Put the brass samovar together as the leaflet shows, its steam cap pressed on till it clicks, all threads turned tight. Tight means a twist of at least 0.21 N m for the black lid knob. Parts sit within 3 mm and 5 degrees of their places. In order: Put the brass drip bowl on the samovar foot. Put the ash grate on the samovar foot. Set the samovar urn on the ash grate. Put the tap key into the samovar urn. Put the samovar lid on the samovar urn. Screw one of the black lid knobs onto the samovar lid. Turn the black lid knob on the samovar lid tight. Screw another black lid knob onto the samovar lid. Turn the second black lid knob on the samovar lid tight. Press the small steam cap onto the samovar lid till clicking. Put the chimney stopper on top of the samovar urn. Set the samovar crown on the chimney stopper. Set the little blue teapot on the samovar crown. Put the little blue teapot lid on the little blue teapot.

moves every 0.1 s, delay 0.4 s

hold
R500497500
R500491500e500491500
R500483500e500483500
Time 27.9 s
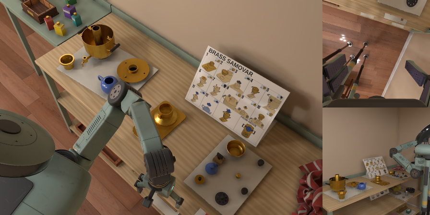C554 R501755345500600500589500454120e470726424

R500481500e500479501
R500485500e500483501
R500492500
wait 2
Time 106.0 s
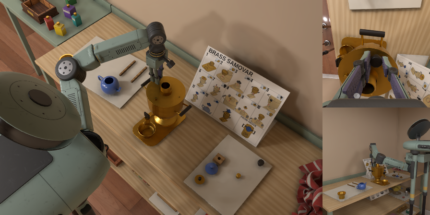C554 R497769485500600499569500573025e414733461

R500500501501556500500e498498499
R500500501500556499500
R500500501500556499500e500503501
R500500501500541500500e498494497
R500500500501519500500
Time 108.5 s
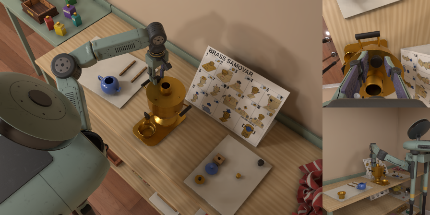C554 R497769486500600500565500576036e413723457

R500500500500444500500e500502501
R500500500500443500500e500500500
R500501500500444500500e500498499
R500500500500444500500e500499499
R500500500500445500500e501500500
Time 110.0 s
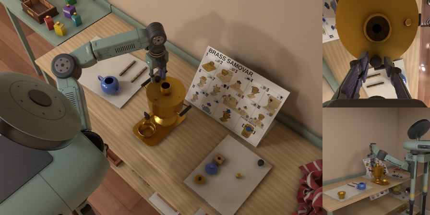C554 R497769485500600500424500435036e413724457

hold
R500500500500500500464
hold
hold
hold
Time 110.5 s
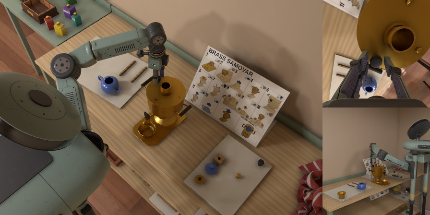C554 R497769485500600501473501404036e412723456

hold
hold
hold
hold
R500500500500506500500
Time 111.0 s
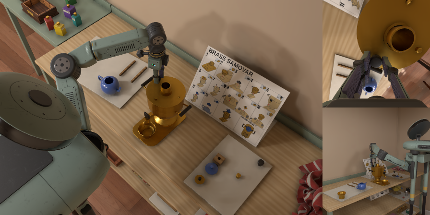C554 R497769485500600500473500404026e412723456

R500500500500525500500
R500500500500545500500
R500500500500555500500
R500500500500556500500
R500500500500555500500
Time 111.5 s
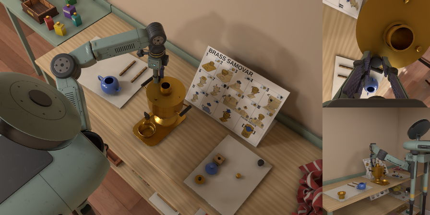C554 R497769485500600500459500409025e412724457

R500500500500555500500
R500500500500556500500e501504502
R499500500500556500500
R499500500500555500500e499498499
R499500500500555500500
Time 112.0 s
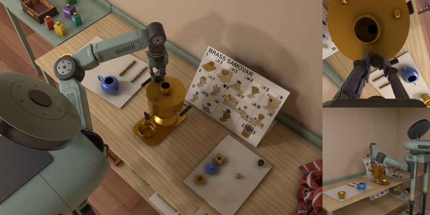C554 R497769486500600500403500477025e413731460

R499500500501556500500e500500500
R500500500501556500500e499496498
R500500500500555500500
R499500500500555500500e500500500
R499500500501556500500e500498500
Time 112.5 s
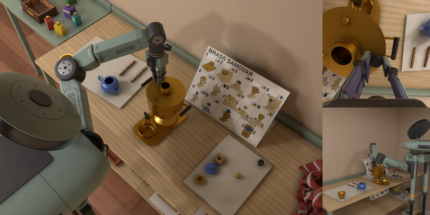C554 R497769485500600500438500579025e413733461

R499500500501556500500
R500500501501556500500e500499500
R500500501500556500500
R500500500501555500500e499496498
R500500501501555500500e499496498
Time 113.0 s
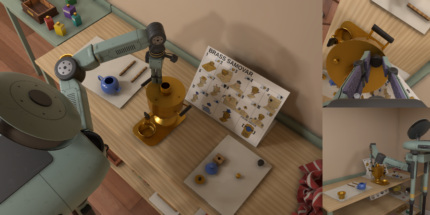C554 R497769485500600500525500597025e413733461

R500500501501555500500
R500500501501556500500e499500500
R499500501500556499500e498499499
R499500501500555499500e498496498
R500500501500556500500e499499499
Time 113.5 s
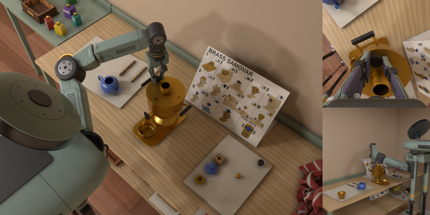C554 R497769485500600500598500519025e414733461

R500499500501551500500
R500499500501532500500
hold
hold
R500500501500500500510
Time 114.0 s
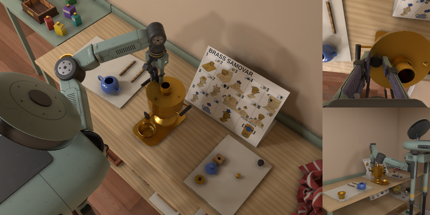C554 R497769485500600500575500433025e413732461

hold
hold
hold
hold
R500500499500486500500
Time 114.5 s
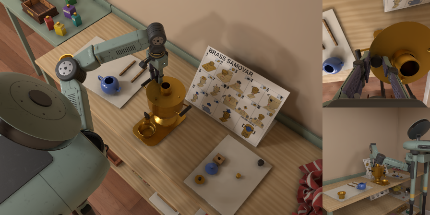C554 R497769485500600500561500421029e414734461

R500500500500463500500
R500499500500449500500
R500499500500446499500
R500500500500444499500e497480491
R500500500499444500500
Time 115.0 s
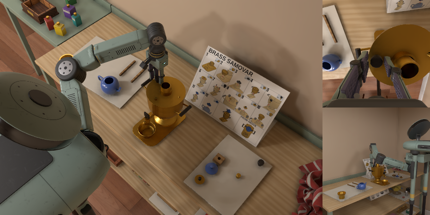C554 R497769485500600500579500439035e413732461

R500499500500443500500e499489495
R500500500500444500500e499498499
R500501501500444500500e499502500
R500500501500445500500e499501500
R500500500500445500500
